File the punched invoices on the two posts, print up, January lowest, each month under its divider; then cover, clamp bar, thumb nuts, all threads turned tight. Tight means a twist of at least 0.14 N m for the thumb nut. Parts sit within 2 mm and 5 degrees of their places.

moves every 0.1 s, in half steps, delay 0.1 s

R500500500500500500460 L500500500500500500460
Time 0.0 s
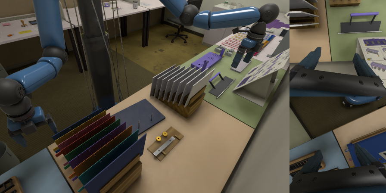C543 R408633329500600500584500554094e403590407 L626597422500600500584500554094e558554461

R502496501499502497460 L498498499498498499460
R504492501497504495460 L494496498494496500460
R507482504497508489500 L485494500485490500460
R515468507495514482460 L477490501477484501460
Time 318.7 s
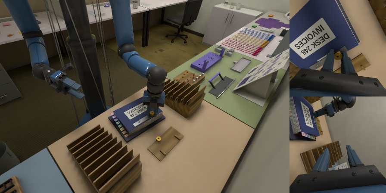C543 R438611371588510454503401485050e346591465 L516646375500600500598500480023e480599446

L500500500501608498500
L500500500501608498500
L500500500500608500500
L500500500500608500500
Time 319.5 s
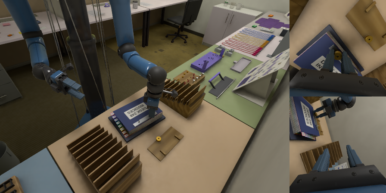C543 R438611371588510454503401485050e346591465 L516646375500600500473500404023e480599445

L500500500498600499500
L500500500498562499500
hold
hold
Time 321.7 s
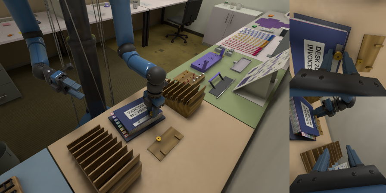C543 R438611371588510454503401485050e346591465 L516646376500600500573500432030e480599446

L500498500499392502500
L500500500500394500500
L500500500500394500500
L500500500500392500500
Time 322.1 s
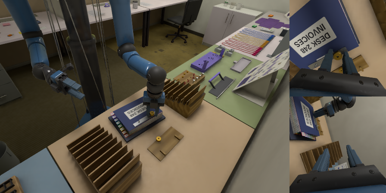C543 R438611371588510454503401485050e346591465 L516646375500600500600500506030e480599446

L500500500500392500500
L500500500500392500500
L500498500499392502500
L500498500499392502500
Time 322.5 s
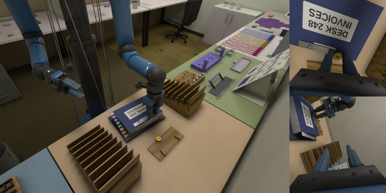C543 R438611371588510454503401485050e346591465 L516646375500600500563500578030e480599446

L500500500500392500500
L500500500500392500500
L500500500500392500500
L500500500500392500500
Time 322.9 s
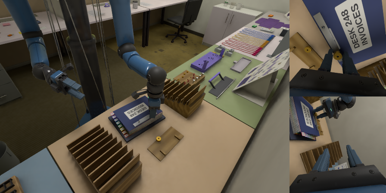C543 R438611371588510454503401485050e346591465 L517646375500600500485500599030e480599445

L499500502500394500500
L499498502500394500500
L500500500500392500500
L500500500500392500500
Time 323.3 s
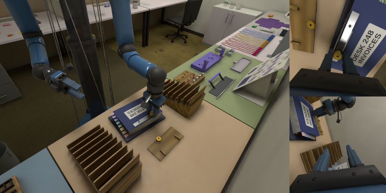C543 R438611371588510454503401485050e346591465 L516646376500600501418500557030e480599445

L500500500498392499500
L500498500498400499500
L500498500500438500500
L500500500500478500500
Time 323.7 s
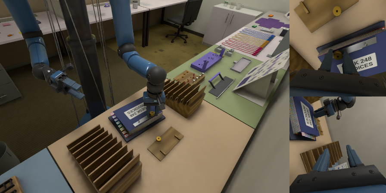C543 R438611371588510454503401485050e346591465 L517646375500600500401500485030e480599446

hold
L500500500500500500470
hold
hold
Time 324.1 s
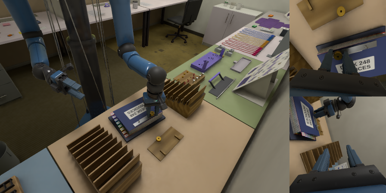C543 R438611371588510454503401485050e346591465 L517646375500600500402500481030e480599446

hold
L500500500500508500500
L500500500500544500500
L500500500500584500500
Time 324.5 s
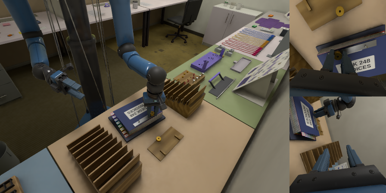C543 R438611371588510454503401485050e346591465 L516646375500600500401500488023e480599445

L500500500500600500500
L500500500500602500500
L500500500500604500500
L500500500500604500500
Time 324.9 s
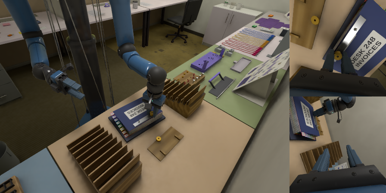C543 R438611371588510454503401485050e346591465 L516646375500600500419500559023e480599445

L500500500500604500500
L500500500500604500500
L500500500501604498500
L500500500501604498500
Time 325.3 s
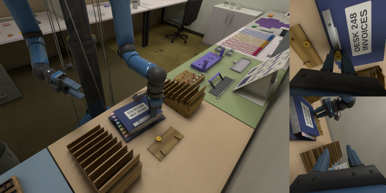C543 R438611371588510454503401485050e346591465 L516646375500600500485500599023e480599445

L500500500500604500500
L500500500500604500500
L500500500500604500500
L500500500500604500500
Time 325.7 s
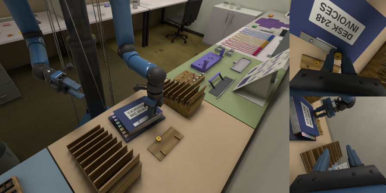C543 R438611371588510454503401485050e346591465 L516646375500600500560500580023e480599445

L500500500500604500500
L500500500500604500500
L500500500500604500500
L500500500500604500500
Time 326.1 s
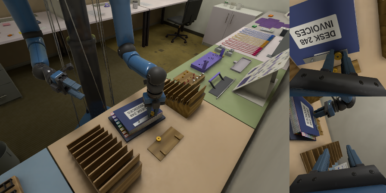C543 R438611371588510454503401485050e346591465 L516646375500600500599500513023e480599445

L500500500500604500500
L500500500500604500500
L500500500498604499500
L500500500498604499500
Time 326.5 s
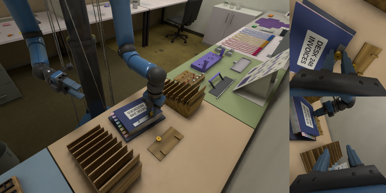C543 R438611371588510454503401485050e346591465 L516646375500600500579500438023e480599445

L500500500501602498500
L500500500501604498500
L500500500500604500500
L500500500500604500500
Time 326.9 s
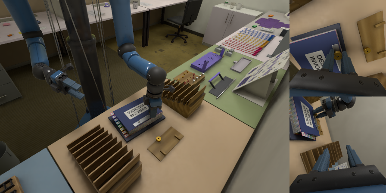C543 R438611371588510454503401485050e346591465 L516646375500600500512500401023e480599445

L500500500500606500500
L500500500500598500500
L500500500498560499500
L500500500498522499500
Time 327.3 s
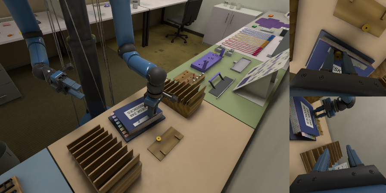C543 R438611371588510454503401485050e346591465 L517646375500600500444500417024e480599445

L499498502500506500500
hold
hold
hold
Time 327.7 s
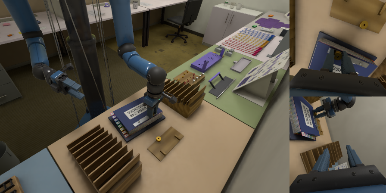C543 R438611370588510454503401485050e346591465 L516646375500600500440500420024e480599446

hold
L500498500500500500510
L500498500500500500507
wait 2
L500500500
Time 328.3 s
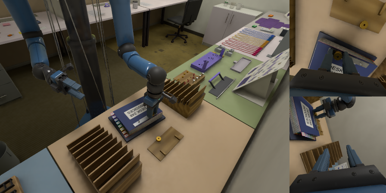C543 R438611371588510454503401485050e346591465 L516646375500600500440500420034e480599446

hold
L500500500500478500500
L500500500500440500500
L499500502500414500500
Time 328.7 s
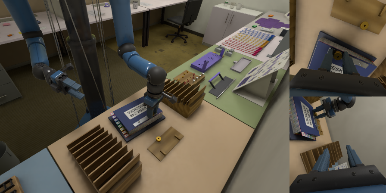C543 R438611371588510454503401485050e346591465 L517646375500600500445500416031e480599446

L499500502500408500500
L500498500499406502500
L500498500499406502500
L500500500500406500500
